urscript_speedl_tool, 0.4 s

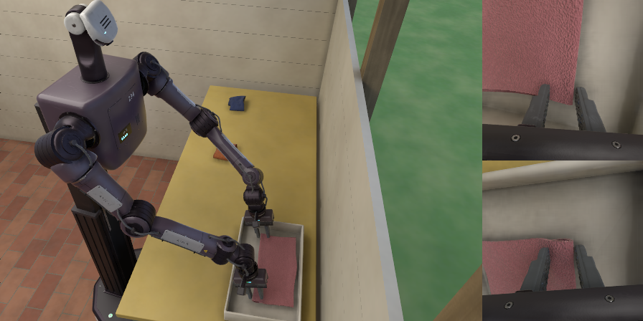R 88 1243 645, 23 96 -14, -96 25 14, 30. L 126 1244 910, 23 96 -14, -96 25 14, 30. Base. Camera 1280, 2 68 74, 100 -3 0

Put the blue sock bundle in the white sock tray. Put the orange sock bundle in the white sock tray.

speedl(in_tool([0.008, 0.004, -0.069, 0.00, 0.00, 0.00]), a=5) # right
rq_move(185) # right
speedl(in_tool([0.007, 0.001, -0.068, 0.00, 0.00, 0.00]), a=5) # left
rq_move(185) # left
set_base([0.000, 0.000, 0.000])
